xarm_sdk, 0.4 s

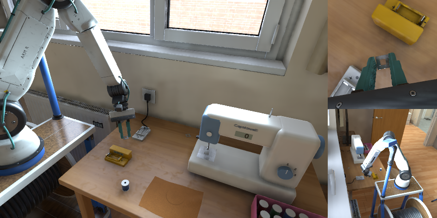R 489 291 59, 34 -34 -88, -71 -71 0, 23. Camera 916 -306 611, -32 81 -49, 92 39 4
arm.set_servo_cartesian([488.8, 291.1, 58.9, 179.8, -28.8, -44.9])
arm.set_gripper_position(179)

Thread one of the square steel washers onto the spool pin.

arm.set_servo_cartesian([561.8, 303.1, 129.3, 179.9, -28.7, -31.6])
arm.set_gripper_position(0)
